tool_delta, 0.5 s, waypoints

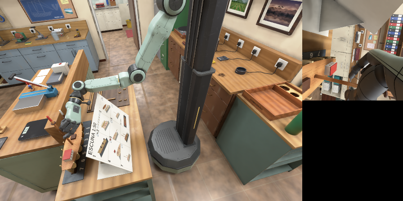R -508 592 413, -63 53 -57, 63 -8 -77, 17, tips 17 30 149, 26 79 150, 8 54 75, -14 52 67. Base. Camera 796, -5 68 73, 100 7 0

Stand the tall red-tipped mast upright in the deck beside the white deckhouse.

R488501468500500500506t502496500i493507500m500498514r501496512
